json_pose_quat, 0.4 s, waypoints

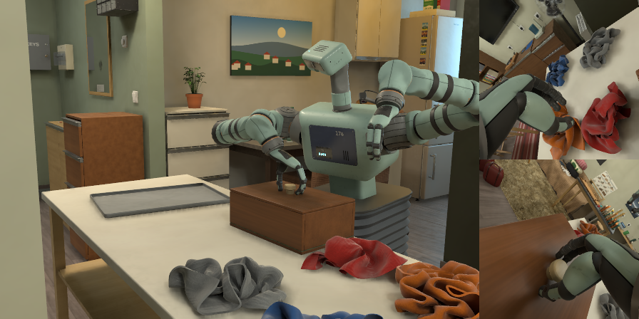R 490 112 125, 3 1 -100, -15 99 1, 49, tips 12 8 104, 17 72 105, 3 67 105. L 520 387 261, 0 0 -100, -96 -28 0, 21, tips 12 -23 104, 18 -56 105, 3 -56 105. Base. Camera 1515 948 442, -69 -70 -17, -71 70 0
{"right": {"position": [0.490, 0.112, 0.125], "rotation": [0.014, -0.076, 0.997, 0.006], "gripper": 0.049, "thumb": [0.012, 0.008, 0.104], "index": [0.017, 0.072, 0.105], "middle": [0.003, 0.067, 0.105]}, "left": {"position": [0.520, 0.387, 0.261], "rotation": [0.001, 0.799, -0.601, 0.002], "gripper": 0.021, "thumb": [0.012, -0.023, 0.104], "index": [0.018, -0.056, 0.105], "middle": [0.003, -0.056, 0.105]}, "base": [0.000, 0.000, 0.000]}

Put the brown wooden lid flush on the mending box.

{"right": {"position": [0.490, 0.112, 0.129], "gripper": 0.050, "thumb": [0.013, 0.006, 0.105], "index": [0.018, 0.068, 0.106], "middle": [0.004, 0.068, 0.105]}, "left": {"thumb": [0.013, -0.023, 0.104]}}
